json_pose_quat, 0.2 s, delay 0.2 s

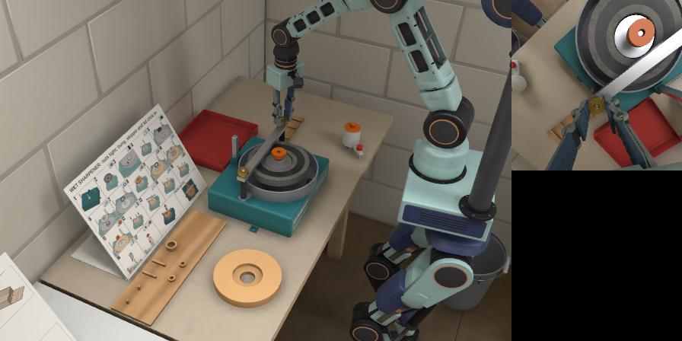R 497 -123 979, 1 0 -100, 51 86 0, 28. Base. Camera 90 1328 2032, 25 -72 -64, -95 -33 1
{"arm": {"position": [0.497, -0.123, 0.979], "rotation": [0.005, 0.265, 0.964, 0.000], "gripper": 0.028}, "base": [0.000, 0.000, 0.000]}

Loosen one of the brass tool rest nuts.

{"arm": {"position": [0.497, -0.123, 0.978], "rotation": [0.005, 0.269, 0.963, -0.001], "gripper": 0.042}}
